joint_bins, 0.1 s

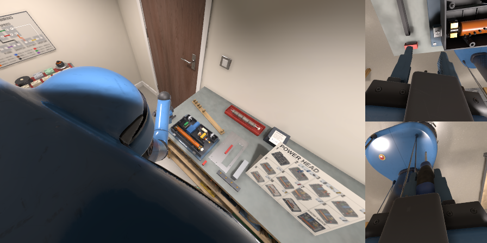R joints 4 -42 108 0 -66 1, 140 -219 797, 0 0 -100, -9 -100 0, 30. L joints 42 14 87 0 -101 -61, 406 513 936, 0 -1 -100, -32 -95 1, 49. Torso joints 814. Base. Head 44 56. Camera 82 50 1728, 40 39 -83, 70 -72 0

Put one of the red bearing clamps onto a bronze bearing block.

128 128 128 128 128 128 0 132 130 124 126 130 138 132 128 128 128 128 128 128
